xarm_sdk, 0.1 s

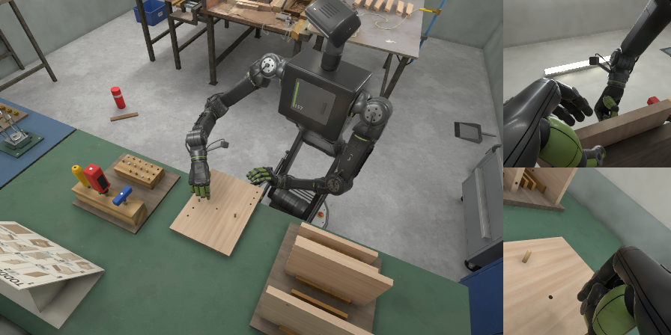R 545 -146 877, 19 29 -94, 70 63 34, 0, tips 21 44 80, 17 49 125, 6 43 75, -10 40 66, -22 39 60. L 332 -102 794, 92 -40 4, 7 6 -100, 42, tips 15 -18 124, 20 -76 125, 4 -76 125, -12 -76 122, -27 -78 109. Base. Camera 951 303 1778, -54 -35 -77, -60 80 6
right.set_servo_cartesian([544.8, -146.4, 876.8, 160.3, -4.6, 133.5])
right.set_gripper_position(0)
right.move_thumb(21.0, 43.7, 80.4)
right.move_index(17.0, 49.0, 124.9)
right.move_middle(6.3, 43.5, 74.7)
right.move_ring(-10.1, 40.1, 66.0)
right.move_little(-22.1, 38.6, 59.9)
left.set_servo_cartesian([332.0, -102.0, 793.9, -87.9, 4.7, -113.4])
left.set_gripper_position(373)
left.move_thumb(15.2, -18.4, 123.9)
left.move_index(20.5, -75.6, 125.4)
left.move_middle(4.1, -75.5, 125.1)
left.move_ring(-12.1, -76.0, 121.8)
left.move_little(-27.3, -77.6, 109.2)
base.move(0.0, 0.0, 0.0)

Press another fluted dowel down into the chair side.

right.set_servo_cartesian([533.9, -94.0, 883.3, 160.2, -4.6, 133.5])
right.move_thumb(21.0, 43.8, 80.3)
right.move_index(16.9, 47.5, 125.1)
right.move_middle(6.3, 43.2, 74.5)
right.move_ring(-10.0, 40.0, 66.4)
right.move_little(-22.3, 38.7, 59.7)
left.set_servo_cartesian([331.5, -101.5, 794.1, -87.9, 4.7, -113.4])
left.set_gripper_position(371)
left.move_thumb(15.0, -18.2, 124.0)
left.move_index(20.5, -75.8, 125.3)
left.move_ring(-12.2, -76.6, 121.5)
left.move_little(-27.4, -77.6, 109.2)
base.move(-0.2, 0.0, 0.0)
